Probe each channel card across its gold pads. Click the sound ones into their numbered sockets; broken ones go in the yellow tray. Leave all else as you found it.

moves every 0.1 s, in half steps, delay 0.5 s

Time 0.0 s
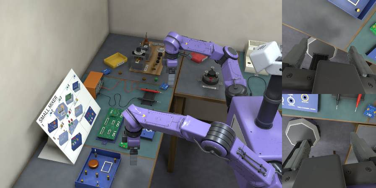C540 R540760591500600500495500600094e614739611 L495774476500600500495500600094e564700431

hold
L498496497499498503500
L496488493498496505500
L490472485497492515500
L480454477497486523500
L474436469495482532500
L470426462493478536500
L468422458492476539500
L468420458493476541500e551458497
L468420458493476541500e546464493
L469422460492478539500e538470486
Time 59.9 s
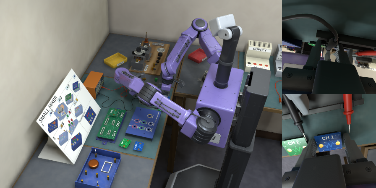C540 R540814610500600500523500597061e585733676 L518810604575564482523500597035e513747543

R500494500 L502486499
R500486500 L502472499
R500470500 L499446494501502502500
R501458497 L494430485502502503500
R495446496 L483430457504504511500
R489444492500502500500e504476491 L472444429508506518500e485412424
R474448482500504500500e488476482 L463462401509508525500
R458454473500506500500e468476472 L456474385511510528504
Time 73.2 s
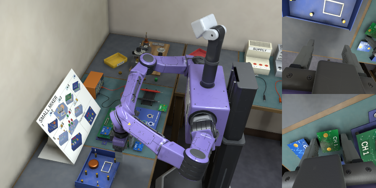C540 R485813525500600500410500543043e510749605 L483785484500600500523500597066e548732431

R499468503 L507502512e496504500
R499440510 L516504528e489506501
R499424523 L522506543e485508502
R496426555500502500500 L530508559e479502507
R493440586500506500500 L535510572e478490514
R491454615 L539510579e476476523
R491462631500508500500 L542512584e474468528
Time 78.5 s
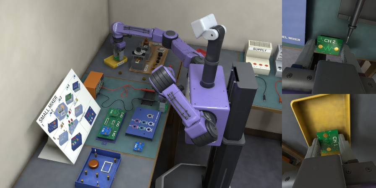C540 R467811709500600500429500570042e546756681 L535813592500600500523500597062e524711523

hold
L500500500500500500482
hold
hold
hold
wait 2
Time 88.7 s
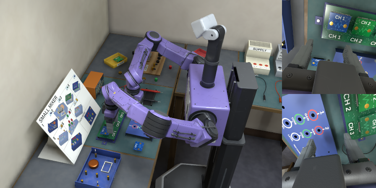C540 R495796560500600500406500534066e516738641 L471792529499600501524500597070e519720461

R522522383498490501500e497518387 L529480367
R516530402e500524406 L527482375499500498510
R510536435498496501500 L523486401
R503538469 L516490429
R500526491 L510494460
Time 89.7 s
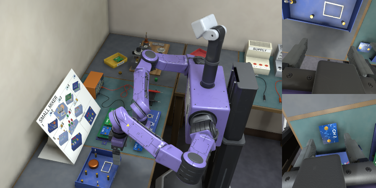C540 R502806521500600500403500523066e511743604 L482785483500600501524499597094e547737430

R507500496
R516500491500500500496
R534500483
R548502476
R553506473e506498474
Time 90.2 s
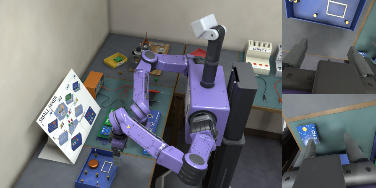C540 R502806521499600500403499523066e511743604 L482784482500600500523500597094e547737429

R549514473e505506472
R533524482
R517534490501500497497
R506536499
R502530499
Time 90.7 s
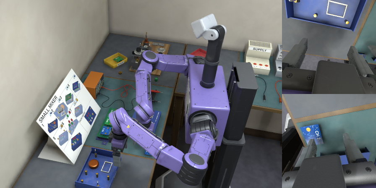C540 R508807517499600500403499523062e512742601 L482784482500600500523500597094e547737429

R500518500
hold
R500512500501500502500
hold
hold
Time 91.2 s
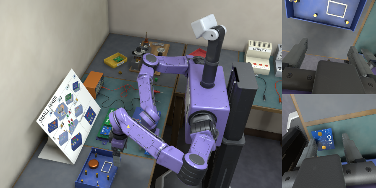C540 R513812515500600500403500523059e512745598 L482784482500600500523500597094e547737429

hold
hold
R498508501
R498506501
R498498501
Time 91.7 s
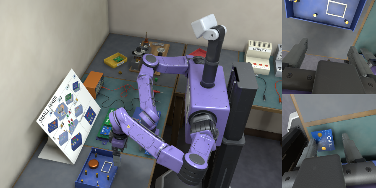C540 R513812515501600500403501523059e512745598 L482784482500600500523500597094e547737429

R500490500
R506482499 L500500500
R513478495e503492496
R517480493e503492494
R517484493
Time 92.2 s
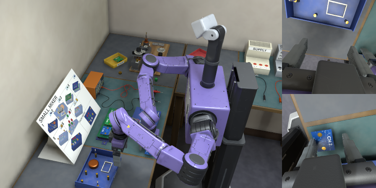C540 R513812515501600500403501523059e512745598 L482784482500600500523500597094e547737429

hold
hold
hold
hold
R500514500498500501497
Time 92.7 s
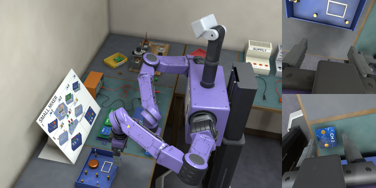C540 R515809514500600500403500523059e513743597 L482784482500600500523500597094e547737429

R502528499
R502534499
R500528500
R500516500
hold
hold
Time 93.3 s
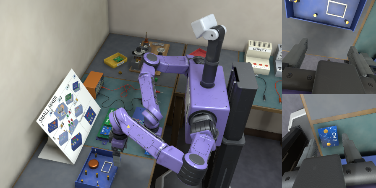C540 R516809514500600500403500523056e513743597 L482784482500600500523500597094e547737429

hold
R500500500500500500475
hold
hold
hold
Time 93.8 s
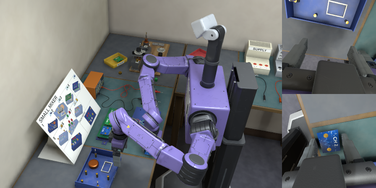C540 R516813514500600500403500523056e513744597 L482784482500600500523500597094e547737429

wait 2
R500486500
R499470503e501490506
R498442508e502476512
R496426521500502500500e503466526
R486426549500504500500e500460553
R476440580499508498500e496464583
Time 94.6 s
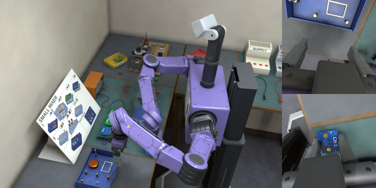C540 R516814514500600500403500523042e513744597 L482784482500600500523500597094e547737429

R466456608501508497500e495472606
R463466623501510497500e500476619
R461470632502510499500e506484627
R460472634503512501500e514488625
R460474634502512499500e522494625
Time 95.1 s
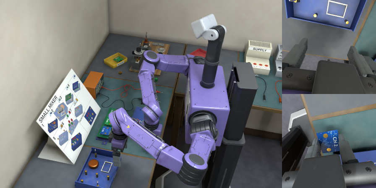C540 R514802518499600499403499524042e513738604 L482784482500600500523500597094e547737429

R460478634502512499500e529498621
R460482634502512499500e537502619
R460486634502510499500e543508614
R458490635502510499500e549514612
R458494635502512499500e551520604
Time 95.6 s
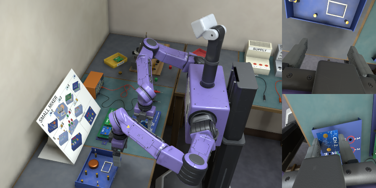C540 R507795540500600499405500530042e513735624 L482784482500600500523500597094e547737429

R459498637502512499500
R459502637502512499500
R459502637502512499500
R459502637502512499500e562526575
R459502637503512501500e560532567
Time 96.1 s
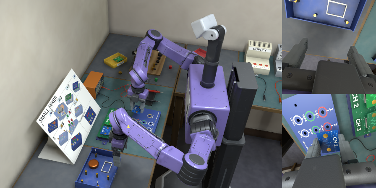C540 R498791569500600499408500538042e522737652 L482784482500600500523500597094e547737429

R458502638501512502500
R457502636501512502500
R457502636502512499500
R458500635502510499500
R458500635502510499500e543524531
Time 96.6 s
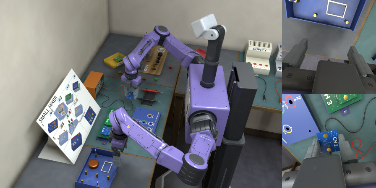C540 R489791596500600499411501546042e534742669 L482784482500600500523500597094e547737429

R459502637500512500500
R461502636500512500500
R459500637500512500500
R460500634503512501500
R458502635503512501500
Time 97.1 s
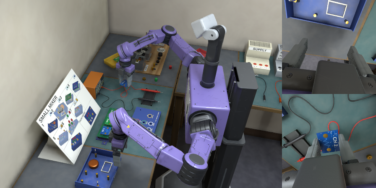C540 R481791620500600499415500552042e542745677 L482784482500600500523500597094e547737429

R459504632503510501500e498512501
R459508632500510500500e492514498
R459512632501510502500e481516495
R459520632503512501500
R458526631503512501500
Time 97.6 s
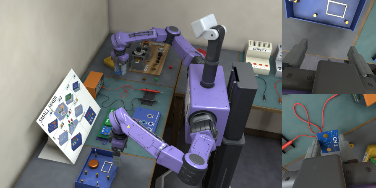C540 R472792650500600499420501559042e549749681 L482784482500600500523500597094e547737429

R461530627503512501500
R462530617501510502500
R470524594501508502500
R479518569
R487510539
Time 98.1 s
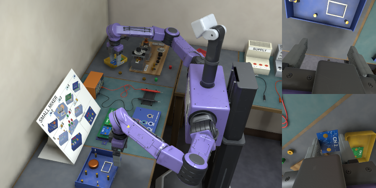C540 R463794676500600499424501565042e545751680 L482784482500600500523500597094e547737429

R494504517503502501500
hold
hold
hold
R499526498
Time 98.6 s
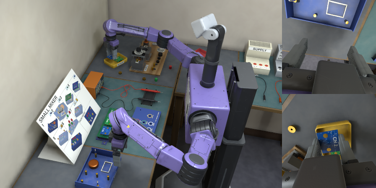C540 R457799696500600499428501569042e538752675 L482784482500600500523500597094e547737429

R499552498
R500570500
R500568500e506532506
R500552500
R500534500
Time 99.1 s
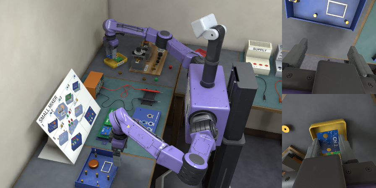C540 R456799698500600500429500570042e537752674 L482784482500600500523500597094e547737429

R500530500
R500530500503498496500
hold
hold
R501530502504498495510
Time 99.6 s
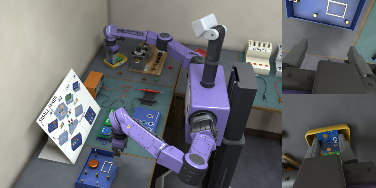C540 R456809698498600499429500571042e537757675 L482784482500600500523500597094e547736429

R499530503504498495507
hold
R500500500
hold
hold
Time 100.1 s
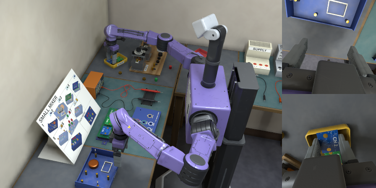C540 R456809698498600498429500570042e537757675 L482784481500600500523500597094e547737429

hold
hold
hold
hold
hold
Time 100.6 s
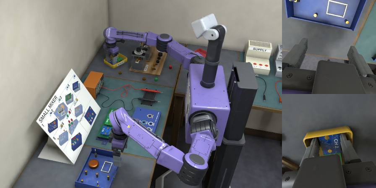C540 R456812698500600500428500570049e537758675 L482784482500600500523500597094e547737429

R498490501
R498478501
R499456498
R500436496
R503420485
R506410474
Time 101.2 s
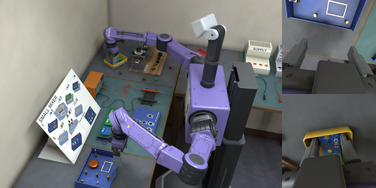C540 R456813698500600500428500570049e537758675 L482784482500600500523500597094e547737429

R512408452
R518406433500500500507
R522410419e527470512
R522414417499500498537e522472506
R520432429499500498500
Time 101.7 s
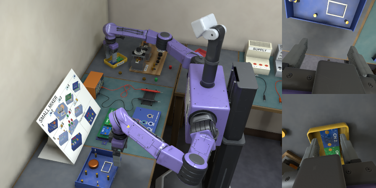C540 R456802697500600500428500570049e538753675 L482784482500600500523500597094e547737429

R515450448
R509472470
hold
hold
hold
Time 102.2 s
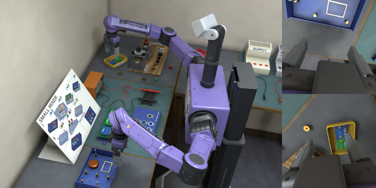C540 R460784683499600500428500570094e542747677 L482784482500600500523500597094e547737429

hold
hold
hold
hold
hold
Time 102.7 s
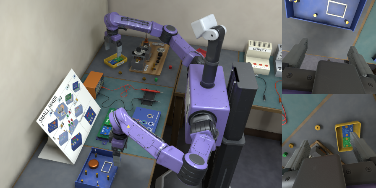C540 R461779678500600500428500570093e543745677 L482784482500600500523500597094e547737429

hold
hold
hold
hold
hold
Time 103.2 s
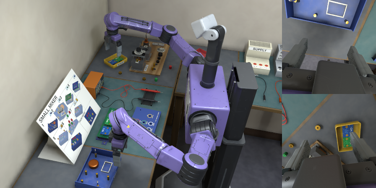C540 R461779678500600499428500570093e543745677 L482784482500600500523500597094e547737429

hold
hold
hold
hold
hold
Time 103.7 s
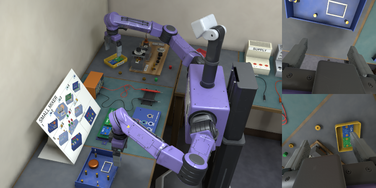C540 R461779678500600499428500570093e543745677 L482784482500600500523500597094e547737429

done
